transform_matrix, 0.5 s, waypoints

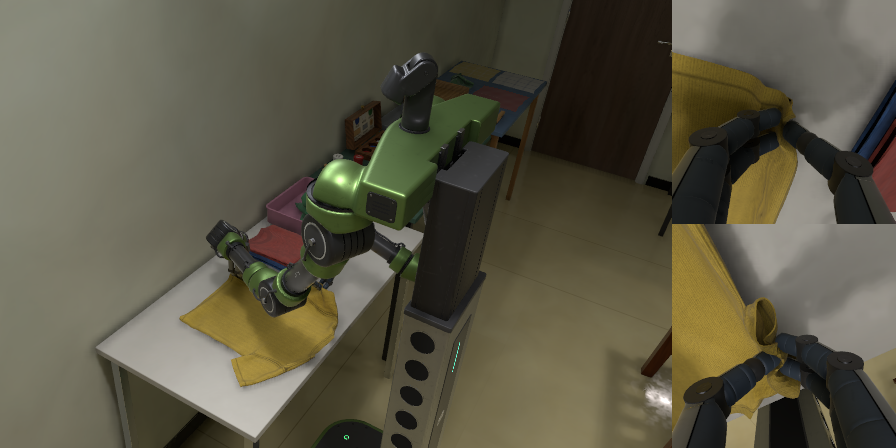R 312 -155 90, -1 -8 -100, -35 -93 8, 0, tips 0 -10 145, 12 1 147, -12 2 145. L 597 -115 43, 0 -19 -98, 20 -96 18, 0, tips 0 7 147, 12 -10 147, -12 -10 147. Base. Camera -407 1178 1328, 38 -74 -55, -86 -50 8
right matrix: 0.936 -0.352 -0.014 0.312 -0.352 -0.933 -0.078 -0.155 0.014 0.078 -0.997 0.090; gripper: 0.000; thumb: 0.000 -0.010 0.145; index: 0.012 0.001 0.147; middle: -0.012 0.002 0.145
left matrix: 0.980 0.197 0.001 0.597 0.194 -0.963 -0.186 -0.115 -0.035 0.183 -0.983 0.043; gripper: 0.000; thumb: 0.000 0.007 0.147; index: 0.012 -0.010 0.147; middle: -0.012 -0.010 0.147
base: 0.000 0.000 0.000

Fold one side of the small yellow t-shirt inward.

right matrix: 0.911 -0.413 -0.010 0.313 -0.411 -0.904 -0.120 -0.102 0.041 0.113 -0.993 0.108; thumb: 0.000 0.012 0.133; index: 0.012 -0.017 0.136; middle: -0.012 -0.013 0.137
left matrix: 0.984 0.179 -0.001 0.597 0.171 -0.942 -0.289 -0.099 -0.053 0.284 -0.957 0.050; thumb: 0.000 -0.020 0.131; index: 0.012 0.010 0.137; middle: -0.012 0.009 0.138
